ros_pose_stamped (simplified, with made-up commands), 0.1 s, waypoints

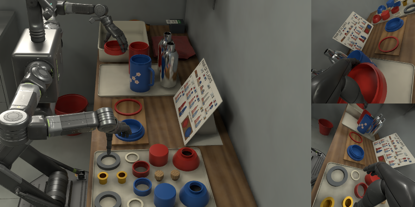R 325 -374 193, 0 0 -100, 43 90 0, 96, tips 15 -12 123, 21 106 124, 4 106 125, -13 107 122, -28 104 102. L 326 423 232, -1 1 -100, -77 64 1, 96, tips 16 22 118, 21 -114 119, 4 -114 122, -12 -113 118, -28 -106 101. Base. Camera 341 -1526 1181, 10 82 -57, 99 -10 4
right_pose: {position: {x: 0.3255, y: -0.3743, z: 0.1930}, orientation: {x: 0.218, y: 0.976, z: 0.000, w: 0.001}}
right_gripper: {position: 0.0960}
right_thumb: {thumb_x: 0.0149, thumb_y: -0.0120, thumb_z: 0.1231}
right_index: {index_x: 0.0211, index_y: 0.1057, index_z: 0.1242}
right_middle: {middle_x: 0.0039, middle_y: 0.1063, middle_z: 0.1253}
right_ring: {ring_x: -0.0125, ring_y: 0.1067, ring_z: 0.1216}
right_little: {little_x: -0.0282, little_y: 0.1044, little_z: 0.1022}
left_pose: {position: {x: 0.3259, y: 0.4235, z: 0.2321}, orientation: {x: 0.423, y: -0.906, z: -0.004, w: 0.001}}
left_gripper: {position: 0.0960}
left_thumb: {thumb_x: 0.0156, thumb_y: 0.0218, thumb_z: 0.1181}
left_index: {index_x: 0.0211, index_y: -0.1144, index_z: 0.1190}
left_middle: {middle_x: 0.0036, middle_y: -0.1143, middle_z: 0.1219}
left_ring: {ring_x: -0.0125, ring_y: -0.1130, ring_z: 0.1184}
left_little: {little_x: -0.0282, little_y: -0.1059, little_z: 0.1010}
base: {forward: 0.0000, left: 0.0000, turn_left: 0.000}

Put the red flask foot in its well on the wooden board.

right_pose: {position: {x: 0.3254, y: -0.3746, z: 0.1928}, orientation: {x: 0.215, y: 0.977, z: 0.002, w: 0.001}}
left_pose: {position: {x: 0.3524, y: 0.2803, z: 0.2421}, orientation: {x: 0.423, y: -0.906, z: 0.000, w: -0.001}}
left_thumb: {thumb_x: 0.0135, thumb_y: 0.0049, thumb_z: 0.1234}
left_index: {index_x: 0.0202, index_y: -0.1058, index_z: 0.1221}
left_middle: {middle_x: 0.0047, middle_y: -0.1032, middle_z: 0.1242}
left_ring: {ring_x: -0.0119, ring_y: -0.1086, ring_z: 0.1201}
left_little: {little_x: -0.0282, little_y: -0.1061, little_z: 0.1008}
base: {forward: -0.0006, left: -0.0003, turn_left: 0.000}
